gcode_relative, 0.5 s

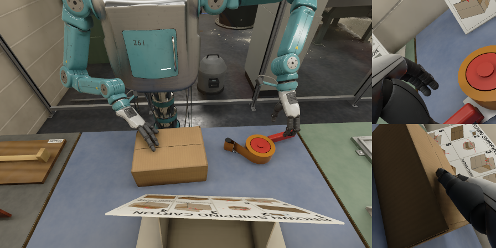R 383 -51 68, 28 4 -96, 69 68 23, 30, tips 55 104 75, 26 143 96, 4 153 102. L 363 483 104, 1 -1 -100, -97 -25 -1, 64, tips 15 -7 125, 22 -86 126, 4 -86 126. Base. Camera 839 125 616, -70 0 -71, 2 100 -2

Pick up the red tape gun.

T1 G91 G1 X0.0 Y0.0 Z0.0 A0.0 B0.0 C0.0 S15.0
T1 M100 (index) 0.1 -0.6 1.4
T1 M100 (middle) 1.1 1.1 -0.3
T2 G91 G1 X-1.4 Y5.0 Z-0.5 A0.3 B0.6 C1.3 S63.8
